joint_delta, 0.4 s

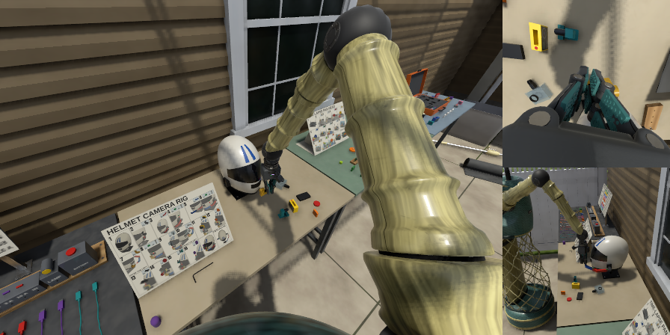R joints 123 13 6 98 -28 -27 20, 764 -280 982, 1 -1 -100, 3 100 -1, 6. Torso joints 827. Base. Head -15 40. Camera 133 -22 1686, 74 -19 -64, -26 -97 0

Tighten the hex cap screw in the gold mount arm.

R486581571492336448182515 T499
